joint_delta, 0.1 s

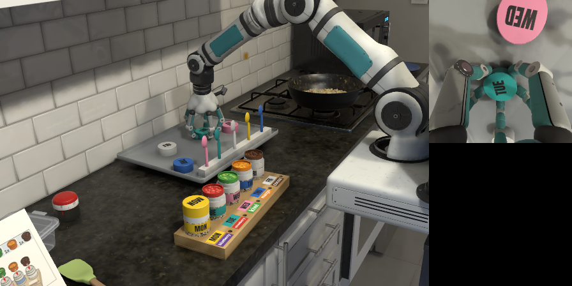R joints 7 44 80 -8 50 -115, 716 -100 46, 10 -12 -99, -39 91 -15, 57, tips 0 -38 147, 35 -11 147, 21 29 147, -21 29 147, -35 -11 147. Torso joints 701. Base. Camera -153 1090 616, 53 -76 -38, -83 -56 -4

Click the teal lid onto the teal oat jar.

R499501499499501505482t500513495i483506493m489485493r511485493l516505494
